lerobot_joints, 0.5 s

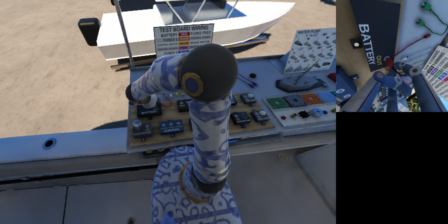R joints -15 17 23 121 -56 44 109, 479 154 88, 47 -26 -85, 73 -42 53, 19, tips 0 28 101, 9 8 148, -10 7 148. Torso joints 536. Base. Head -8 55. Camera 11 141 649, 57 -8 -82, -14 -99 0
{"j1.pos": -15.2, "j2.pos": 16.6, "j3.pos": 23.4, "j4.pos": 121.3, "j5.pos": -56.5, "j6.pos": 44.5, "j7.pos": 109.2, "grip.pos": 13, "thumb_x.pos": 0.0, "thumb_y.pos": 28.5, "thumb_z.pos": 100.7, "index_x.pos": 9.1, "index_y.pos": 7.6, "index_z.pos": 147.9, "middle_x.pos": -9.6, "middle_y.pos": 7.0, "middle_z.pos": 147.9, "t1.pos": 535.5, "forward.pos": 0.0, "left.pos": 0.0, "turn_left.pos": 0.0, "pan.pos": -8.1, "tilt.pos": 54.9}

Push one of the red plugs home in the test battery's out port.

{"j1.pos": -15.5, "j2.pos": 17.7, "j3.pos": 23.0, "j4.pos": 121.6, "j5.pos": -57.6, "j6.pos": 43.8, "j7.pos": 110.6, "grip.pos": 1, "thumb_x.pos": 0.0, "thumb_y.pos": 28.5, "thumb_z.pos": 101.5, "index_x.pos": -3.7, "index_y.pos": -4.8, "index_z.pos": 140.8, "middle_x.pos": 1.8, "middle_y.pos": -1.4, "middle_z.pos": 141.9, "t1.pos": 535.0, "forward.pos": 0.2, "left.pos": 0.0, "turn_left.pos": 0.0, "pan.pos": -8.1, "tilt.pos": 54.7}
